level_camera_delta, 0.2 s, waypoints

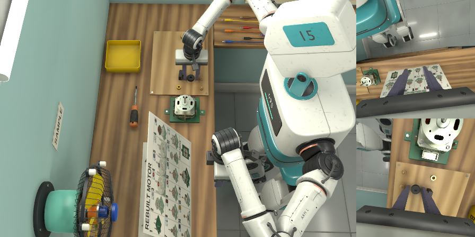R 47 1561 1018, 0 100 0, -100 0 1, 40. L 121 1295 473, 0 100 0, -2 0 -100, 51. Base. Camera 1578, 0 89 46, 100 1 0

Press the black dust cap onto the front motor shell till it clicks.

R500489500500501500479 L500500500 B499500500
